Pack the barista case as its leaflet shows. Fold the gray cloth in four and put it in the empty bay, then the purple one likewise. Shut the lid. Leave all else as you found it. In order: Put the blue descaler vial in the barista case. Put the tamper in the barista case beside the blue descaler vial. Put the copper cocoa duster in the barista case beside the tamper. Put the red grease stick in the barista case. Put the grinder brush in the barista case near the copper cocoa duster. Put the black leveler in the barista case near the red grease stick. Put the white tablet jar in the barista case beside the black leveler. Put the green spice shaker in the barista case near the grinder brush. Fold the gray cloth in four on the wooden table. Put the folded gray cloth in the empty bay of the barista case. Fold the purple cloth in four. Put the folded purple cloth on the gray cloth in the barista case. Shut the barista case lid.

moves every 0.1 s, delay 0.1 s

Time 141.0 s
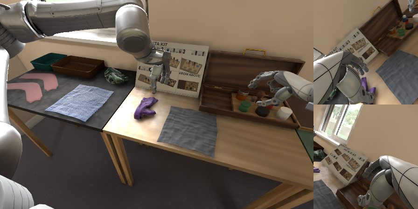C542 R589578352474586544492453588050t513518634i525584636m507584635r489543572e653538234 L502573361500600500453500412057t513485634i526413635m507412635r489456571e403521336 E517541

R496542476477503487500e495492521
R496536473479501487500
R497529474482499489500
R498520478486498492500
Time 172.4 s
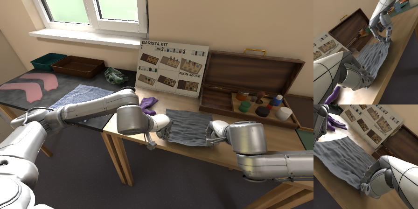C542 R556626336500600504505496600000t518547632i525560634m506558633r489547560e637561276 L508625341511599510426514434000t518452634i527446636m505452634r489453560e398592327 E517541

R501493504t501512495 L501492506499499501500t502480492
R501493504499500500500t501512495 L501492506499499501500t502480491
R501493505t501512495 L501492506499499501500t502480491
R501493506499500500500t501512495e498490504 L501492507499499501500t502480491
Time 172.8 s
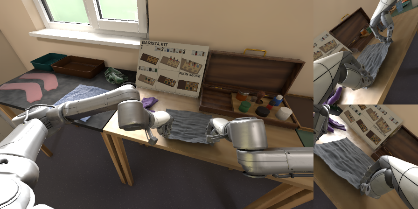C542 R556623337500600503505497600000t518547632i525560634m506558633r489547560e637559276 L509622343510599509427513433000t518452634i527446636m505452634r489453560e399590329 E517541

R501492507499500500500t501512495 L502492508499499501500t502480492
R502493507498500500500t501512495 L502491509499499501500t502480492
R502492507t501512495 L502491509499498501500t502480492
R502492508499500500500t501512495 L502491509498498501500t502480491
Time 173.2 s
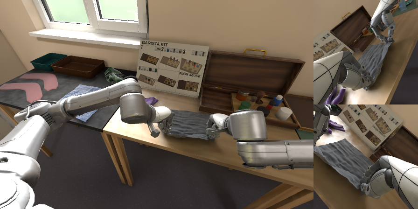C542 R557621341500600501505499600000t518547632i525560634m506558633r489547560e636555278 L509619347508599507427511432000t518452634i527446636m505452634r489453560e401587331 E517541

R502492508499500500500t501512495 L502492510498499502500t502480491e507498505
R501493509499500500500t501512495 L501492511498499502500t502480491
R501493509499500500500t501512495 L502492511499498501500t502480492
R502493509498500500500t501512495 L502492511499498501500t502480492
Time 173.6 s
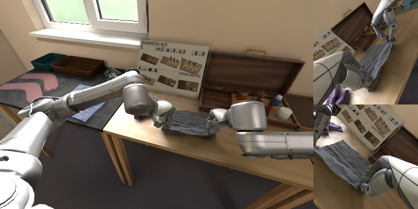C542 R558618344500600499505501600000t518547632i525560634m506558633r489547560e635552279 L510616351506600504429507430000t518452634i527446636m505452634r489453560e403586334 E517541

R503493510498500500500t501512495 L502493512498498502500t502480492
R502494510t501512495 L502493513498498502500t502480491
R502495510499500500500t501512495 L502494512498498502500t502480491
R502496510498500500500t501512495 L502495512499498502500t502480491
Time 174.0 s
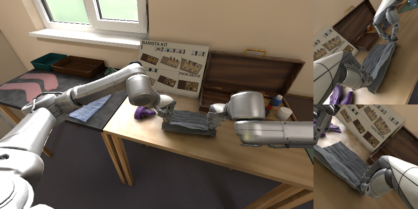C542 R559616349500600497505503600000t518547632i525560634m506558633r489547560e634549280 L511613357503600501431503428000t518452634i527446636m505452634r489453560e406583336 E517541

R503496510498500500500t501512495 L502496512499498502500t502480492
R502497510t501512495 L502497513498498502500t502480492
R502498511499500500500t501512495e495494506 L502498513498498501500t502480492
R502499511498500500500t501512495e494493507 L502500513498498501500t502480491
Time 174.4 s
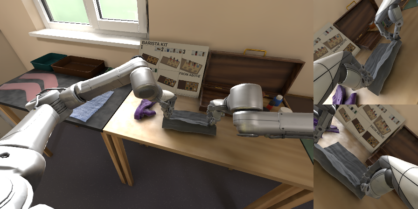C542 R560615353500600494505506600000t518547632i525560634m506558633r489547560e633547282 L511612362500600499433499426000t518452634i527446636m505452634r489453560e409581338 E517541

R502500511498500500500t501512495e496498506 L502501513498498502500t502480491
R502501510498500500500t501512495 L502501513499498502500t502480492
R503502510t501512495 L503502513499498502500t502480492
R503503510499500500500t501512495 L502504513498498502500t502480492
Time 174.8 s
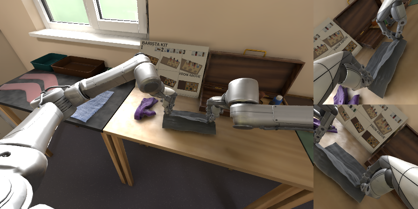C542 R560616358500600491505509599000t518547632i525560634m506558633r489547560e631546284 L512613368498600496435495424000t518452634i527446636m505452634r489453560e412580340 E517541

R503504510498500500500t501512495 L502504513498498502500t502480491e510503504
R502504510498500500500t501512495 L502505513499498502500t502480491e510505503
R502505510t501512495 L502506513499498502500t502481491
R502505510499500500500t501512495 L502506512499498501500t502481492
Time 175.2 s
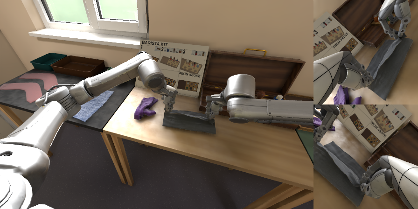C542 R561617363499599488505512599000t518547632i525560634m506558633r489547560e629546287 L513614374495600492437491423000t518452634i527446636m505452634r489453560e416580341 E517541

R502506509498500500500t501512495 L502508511498498501500t502480492
R502506509t501512495 L501509511498498502500t502481492
R502507509499500500500t501512495 L501509511t502481492
R502508509499500500500t501512495 L502509511499499501500t502481492
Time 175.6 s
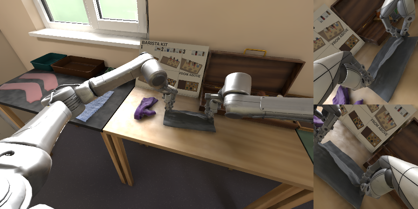C542 R562619367499599486505514599000t518547632i525560634m506558633r489547560e627548289 L514618379493599489440487421000t518452634i527446636m505452634r489453560e419580342 E517541

R502507508499500500500t501512495 L502509511499498501500t502481492
R503507507499500500500t501512495 L501509510499498502500t502481492
R502508507499500500500t501512495 L501508509499499502500t502481492
R502508507499500500500t501512495e493502506 L501508508499499501500t502481492
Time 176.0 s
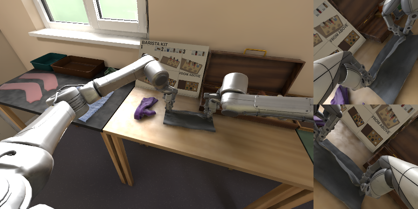C542 R563623371499599483504517599000t518547632i526560635m506558633r489547560e624550291 L515622384491599487442484420000t518452634i527446636m505452634r489453560e422581343 E517541

R502507507499500500500t501512495 L501508508499499501500t502481492
R501505506t501512495 L501508507499499501500t502481492
R501506505499501500500t501512495 L501508507500499501500t502481492
R502506504t501512495 L501507506500499501500t502481492
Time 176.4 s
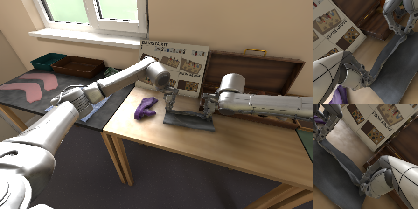C542 R564627374499598482504518598000t518547632i526560635m506558633r489547560e622551293 L515626388490598484443481420000t518452634i527446636m505452634r489453560e425582343 E517541

R502505504t501512495 L500506505499499501500t502481492
R501504503500500500500t501512495 L500505504t502481492
R501502501t501512495 L500503501t502481492
Rt501512495m500495498 Lt502481492
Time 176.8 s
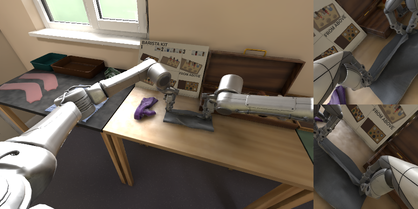C542 R564629376499598481505519598000t518547632i526560635m506558633r489547560e620552294 L516629390489598483444480419000t518452634i527446636m505452634r489453560e427582343 E517541

Rt501512495 L499500499t502481492
Rt501512495 Lt502481492
Rt501513495 L499499499t502481492
R500496498t501513495 L499495498t502481492
R500493498t501513495i498491497 L499492497t502481492
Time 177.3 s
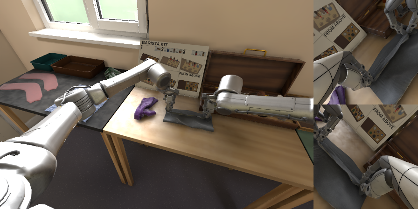C542 R564630377499598481505519598000t518547632i526560635m507557634r489547560e620553294 L516630391489598483445480419000t518452634i527446636m505452634r489453560e428583343 E517541

R500491497t501513495 L499490496t502481492
R500491497t501513495 L498489496t502481492
R500492496t501513495m499494497 L498489496t502481492e501499501
R500493496t501513494 L498491495t502481492
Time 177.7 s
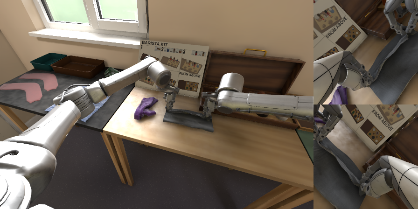C542 R564627376499598481505519598000t518548632i526560635m507558634r489547560e621551294 L515626389489598483445480419000t518452634i527446636m505452634r489453560e427581344 E517541

R500496496t501513494 L498495495t502481492
R500498496t501513494 L498498495t502481492
R500502496t501513495i498490497 L498503495t502481492
R500505496t501512495 L498506495t502481492
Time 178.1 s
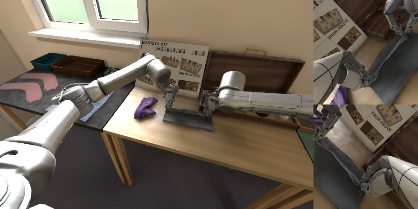C542 R564625375499598481505519598000t518549632i526560635m506557634r489547560e622550293 L515624388489598483445480419000t518452634i527446636m505452634r489453560e426581344 E517541

R499507496t500510496 L499508495t502481492
R499507497t500511495 L500509495t502481492
R499506497t499494503i500497500m501502503r500497511 L500508495t502481492
R500505498t499496503i500496500m501500503 L500507496t502481492
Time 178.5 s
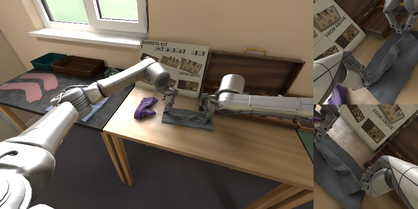C542 R564628374499598481505519598000t519551631i526559635m506555632r489547560e622552293 L514627386489598483445480419000t518452634i527446636m505452634r489453560e425582343 E517541

R500503498t499495502i499498500m501503502 Lt502481492
Rt500506498i498494498m500497498r500500501 Lt502481492
Rt501515494i497490496m499493496r500500497 Lt502481492
Rt502519493i497488496m499491496 Lt502481492
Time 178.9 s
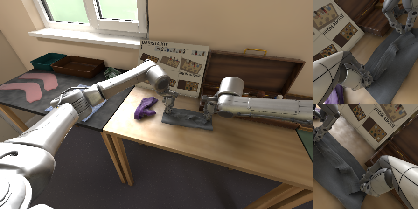C542 R564630373499598481505519598000t518546634i525557636m507556635r489544571e622553293 L514629386489598483445480419000t518452634i527446636m505452634r489453560e424583342 E517541

R500498499t502517493i498489496 Lt502481492
R500496499t501510496i499492497m500497498 Lt502481492
R499492499t500501499i499497498m500502500r500500502 Lt502481492
R498489498501501499500t499492501i500504500m500508502r500500503 Lt502481492
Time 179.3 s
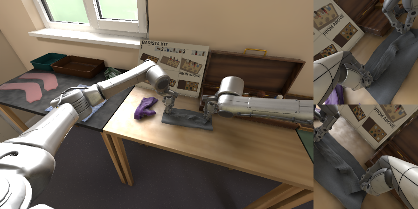C542 R564629373499598481505519598000t518548633i526556636m507553634r489544568e622552293 L514629386489598483445480419000t518452634i527446636m505452634r489453560e424583342 E517541

R496488496502504499500t499495501i499501500m500504502r500500503 Lt502481492
R492493493505508498500t499493501i500504500m500505501e497499503 Lt502481492
R488498491508511498500t499497501i500502500m500502500 Lt502481492
R486501490509512498500t499495500i500505500m500504500 Lt502481492
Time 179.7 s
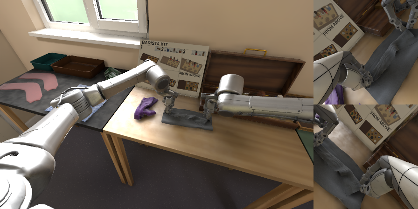C542 R562626372499599484511516598001t517542634i526559636m507559636r489544571e622551293 L514630386489598483445480419000t518452634i527446636m505452634r489453560e424583342 E517541

R486502490509513497500t500499500i500501500m500501500 Lt502481492
R486502490509513497500t500497500i500503500m500503500 Lt502481492
R486502489509513497500t500499500i500501500m500501500 Lt502481492
R487502490509513497500t500498500i500502500m500502500 Lt502481492
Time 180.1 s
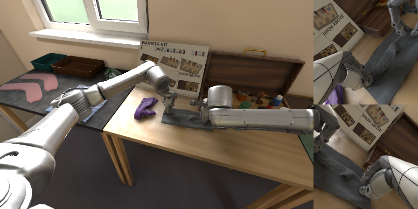C542 R556627369501600498530502595008t517539635i526563636m507563635r489544571e620556294 L514630386489598483445480419000t518452634i527446636m505452634r489453560e424584342 E517541

R487502491509512497500 Lt502481492
R490503493507509498500e488510508 Lt502481492
R494505495504505499500 Lt502481492
R497508497502502499500 Lt502481492
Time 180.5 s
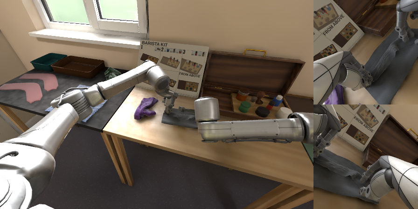C542 R552627366505599510545489588011t516537635i526564636m507564635r489544571e615562298 L514630386489598483445480419000t518452634i527446636m505452634r489453560e425584342 E517541

R499509498 L500499499t502481492
R500508499500501500500 Lt502481492
R501506499t500499500i500501500m500501500 Lt502481492
R501503500499500501500t500497500i500503500m500503500 L500499500t502481492
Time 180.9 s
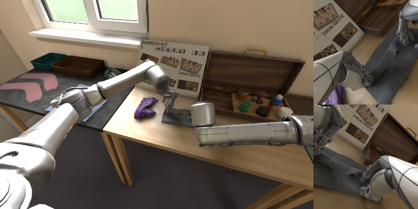C542 R551631366506599512547487587012t516537635i526564636m507564635r489544571e614564298 L514630386489598483445480419000t518452634i527446636m505452634r489453560e424583342 E517541

R501501500t500499500i500501500m500501500 Lt502481492
R501500501498500501500t499496500i500503500m500504500 L501499501t502481492
R501500501t500497500i500501500m500501500 L501499501t502481492
R501500501499500501500t499494500i500504500m500504500 L501499501t502481492
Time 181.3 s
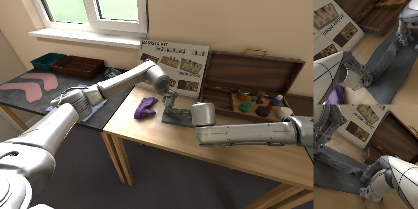C542 R551632366505599510548489587016t516535634i526567636m507567635r489544571e614565298 L514630386489598483445480419000t518452634i527446636m505452634r489453560e425583343 E517541

R501499501499500501500t499496500i500501500m500501500 L500499501t502481492
Rt499493500i500504500m500504500 L500499501t502481492
R501500501499500500500t499496500i500502500m500501500 Lt502481492
R502500501t499493500i500505500m500504500 L501499500t502481492
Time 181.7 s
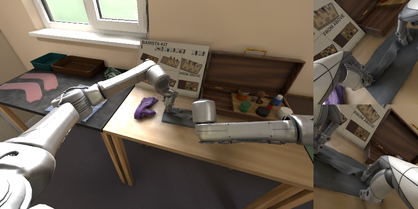C542 R551632367504600508548491587024t515530634i526570636m507570635r489544571e614564298 L514630387489598483445480419000t518452634i527446636m505452634r489453560e425583343 E517541

R502499501499500500500t499496500i500502500m500502500 L501499501t502481492
Rt499493500i500505500m500505500 L501499501t502481492
R501500500499500501500t499496500i500502500m500503500 L500499501t502481492
R501500500t499496500i500505500m500505500 L500499501t502481492
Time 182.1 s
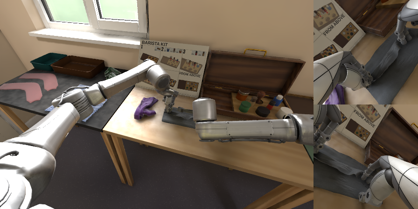C542 R552632368504600506548492587034t514524634i526574636m507574635r489544571e614564298 L514630388489598483445480419000t518452634i527446636m505452634r489453560e426583343 E517541

R501499501t500498500i500502500m500502500 Lt502481492
R501499501t499495500i500504500m500504500 L501499500t502481492
Rt499497500i500502500m500502500 L501499501t502481492
R501499500t499495500i500504500m500504500 Lt502481492
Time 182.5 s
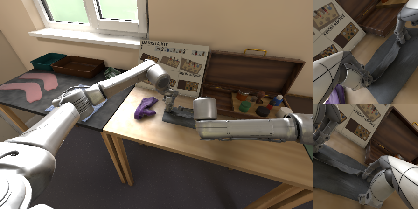C542 R552632368503600506548494588042t514521634i526579636m507579635r489544571e614564298 L515630388489598483445480419000t518452634i527446636m505452634r489453560e426583343 E517541

R501499501499500500500t499497500i500502500m500502500 L500498501t502481492
R501499501t499494500i500504500m500504500 Lt502481492
R501499501t499496500 L500499501t502481492
Rt500499500 Lt502481492
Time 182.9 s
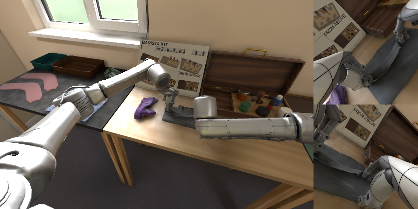C542 R552632369503600505548494588050t513516634i526583636m507582635r489544571e614564298 L515629389489598483445480419000t518452634i527446636m505452634r489453560e426583343 E517541

Rt500502500m500501500 Lt502481492
Lt502481492
Lt502481492
Lt502481492
R500500499500500501500t500499500i500502500m500502500 Lt502481492
R501500499 Lt502481492
R501499500 Lt502481492
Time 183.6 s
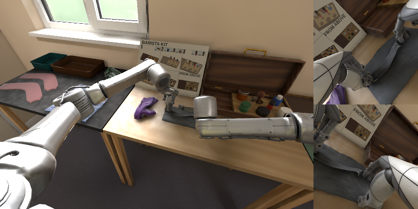C542 R553632369503600505548495588053t513516634i526585636m507585635r489544571e614564298 L515629389489598483445480419000t518452634i527446636m505452634r489453560e426583343 E517541

R501499501t499496500i500503500m500503500 Lt502481492
R501499501t500497500i500502500m500501500 Lt502481492
Rt499496500i500504500m500504500 Lt502481492
R501499500t500499500i500502500m500501500 Lt502481492
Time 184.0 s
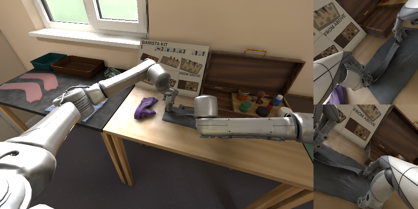C542 R553632370502600504548495588058t513513634i526588636m507588635r489544571e614564298 L515629389489598483445480419000t518452634i527446636m505452634r489453560e426583343 E517541

R501499501499500500500t499496500i500504500m500504500 Lt502481492
R501500501t500499500i500502500m500502500e498497502 Lt502481492
R501500501t499496500i500505500m500505500 Lt502481492
R501499501t500499500i499503500m500502500 Lt502481492
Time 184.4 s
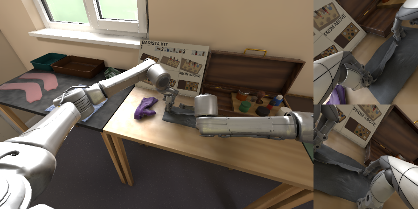C542 R553632370502600503548496588064t512510634i526591636m507591635r489544571e614563298 L515629389489598483445480419000t518452634i527446636m505452634r489453560e426583343 E517541

Rt499496500i499506499m500505500 Lt502481492
R501499500t500498500i500503499m500502500 Lt502481492
R502499501t499495500i500506500m500504500 Lt502481492
Rt500498500i500501500m500501500 Lt502481492
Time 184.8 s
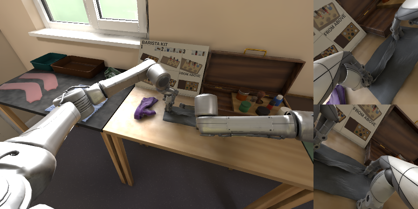C542 R553632371502600503548496588072t512507634i525596635m507596635r489544571e614563298 L515629389489598483445480419000t518452634i527446636m505452634r489453560e426583343 E517541

R501499501t499496500i500504500m500504500 Lt502481492
R501499501500500501500t500498500i500502500m500502500 Lt502481492
Rt499495500i500506500m500505500 Lt502481492
R501500500t500498500i500502500m500502500 Lt502481492
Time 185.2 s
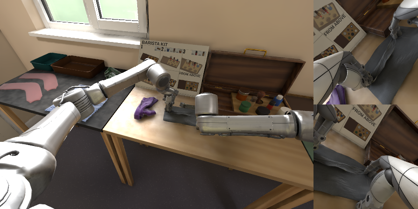C542 R554632372502600503548496588080t511503634i526600635m507599635r489544571e614563298 L515629389489598483445480419000t518452634i527446636m505452634r489453560e426583343 E517541

R501499500t499496500i500503500m500504500 Lt502481492
R501499501i500501500 Lt502481492
R501499501499500500500t499495500i500504500m500506500 Lt502481492
Lt502481492
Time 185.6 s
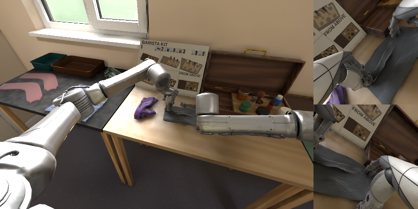C542 R554632372502600503548496588088t510499634i526604635m507603635r489544571e614563298 L515629389489598483445480419000t518452634i527446636m505452634r489453560e426583343 E517541

Rm500504500 Lt502481492
Lt502481492
Lt502481492
Rm499501500 Lt502481492
Lt502481492
R500499497 Lt502481492
R499499495 Lt502481492
